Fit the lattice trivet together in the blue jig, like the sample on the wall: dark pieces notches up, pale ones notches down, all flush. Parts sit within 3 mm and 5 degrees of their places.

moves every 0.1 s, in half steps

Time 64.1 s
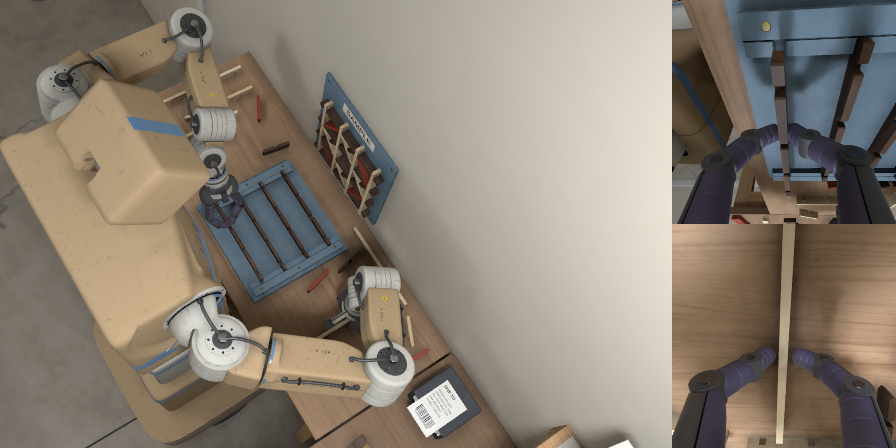C568 R545890341499600500446500584015t500484646i500515646e547794294 L471879396515594468585504553002t500509645i500491646e448798468

L497506501
L497508501
L497510501
L496510499
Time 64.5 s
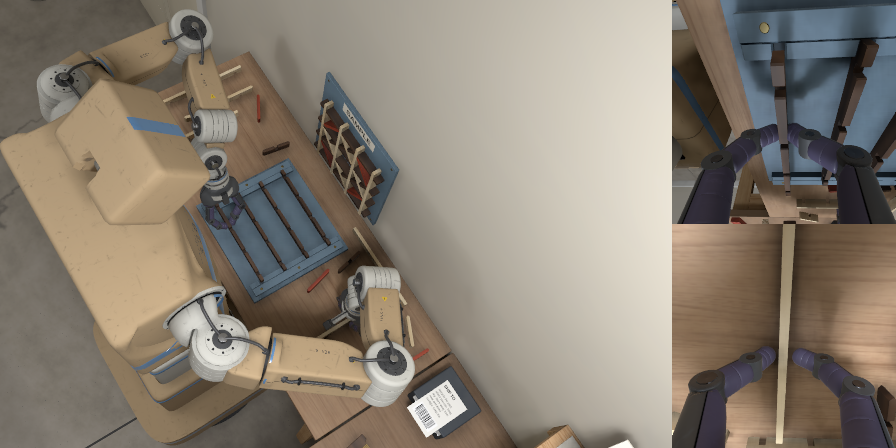C568 R545890341499600500446500584015t500484646i500515646e547794294 L471881396515594468585504553002t500509645i500491646e448799468

L496510499
L498510499
L498508499
L498504499e505494496
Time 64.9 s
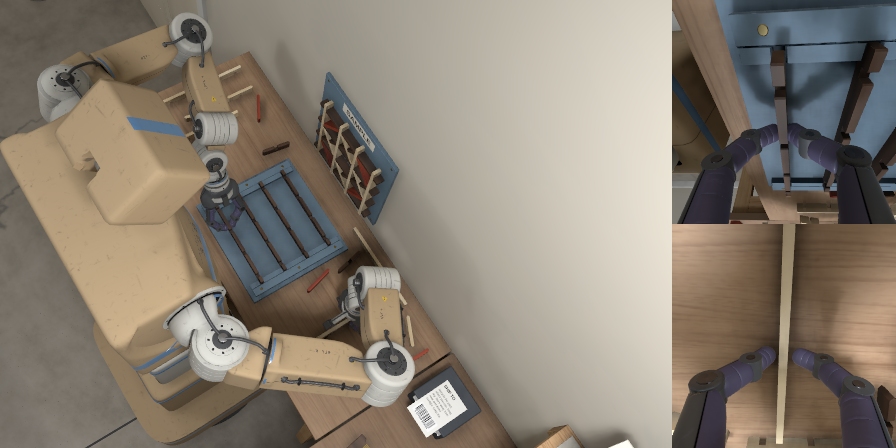C568 R545890341499600500446500584015t500484646i500515646e547794294 L471884396515594468585504553002t500509645i500491646e448801468

L498502499e503496499
L497504501497500498500
L497506501495500497500
L496508502495500497500
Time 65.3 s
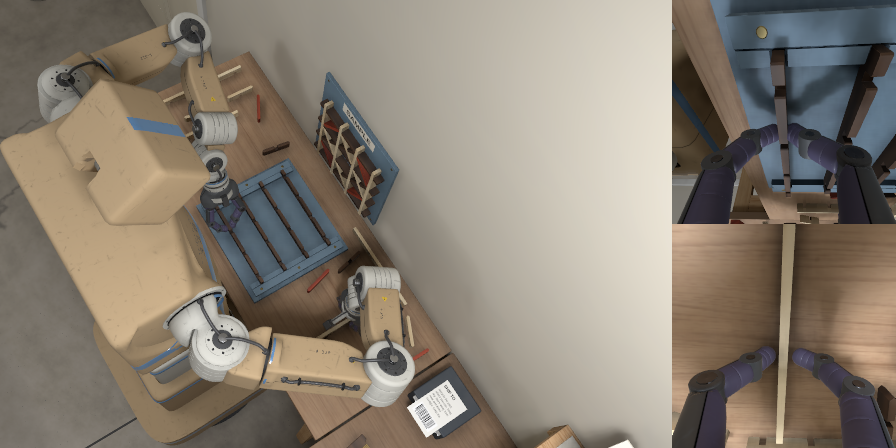C568 R545890341499600500446500584015t500484646i500515646e547794294 L471885396516593467585504553002t500509645i500491646e446802469

L496506502495500497500
hold
hold
hold
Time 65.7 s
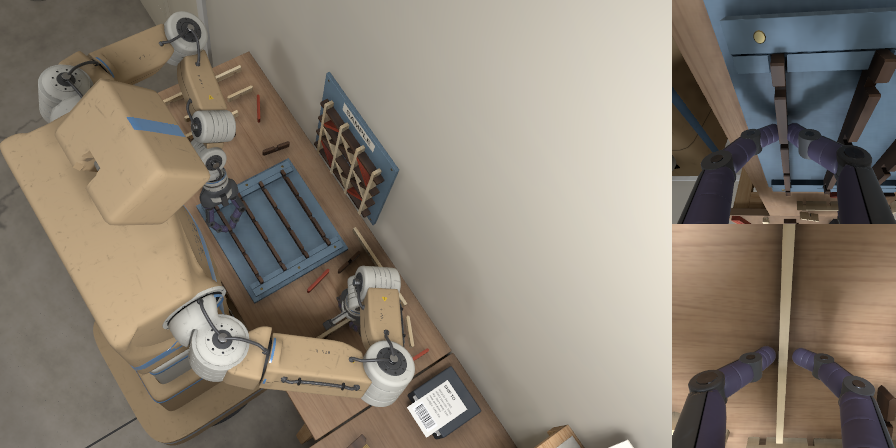C568 R545890341499600500446500584015t500484646i500515646e547794294 L471886396517592465585504552002t500509645i500491646e444804470

Rt500506500i500496501 Lt500489495i500517492
R497498501 Lt500499500i500502500
Rt500506500i500495500 Lt500502500i500498500
R497494501t500506500i500494500 Lt500504500i500496500
